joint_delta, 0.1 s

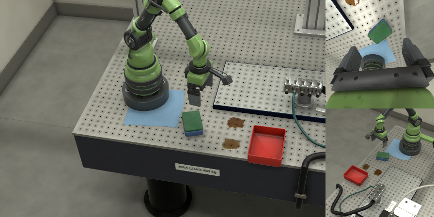R joints 30 26 111 -13 49 -33, 252 -144 186, 0 0 -100, -17 -99 0, 94. Camera 560 -1381 1343, -25 68 -69, 96 26 -8

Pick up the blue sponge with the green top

R504518556524413631500
